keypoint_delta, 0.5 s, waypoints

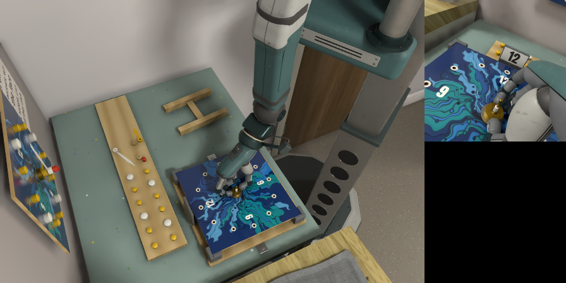R 58 802 431, 13 93 -34, -93 0 -36, 10, tips 13 30 106, 18 65 109, 6 44 63. Base. Camera 840, 0 80 60, 100 1 0

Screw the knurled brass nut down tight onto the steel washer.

R520493457437516597469516586t505503499i501494496m500499510 B500500500
